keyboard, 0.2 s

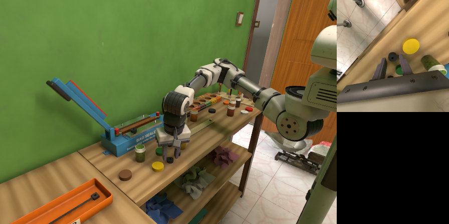R 25 463 620, -4 99 14, -95 0 -30, 35. Base. Camera 495, 2 42 91, 100 -4 0

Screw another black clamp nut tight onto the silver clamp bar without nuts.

> f8
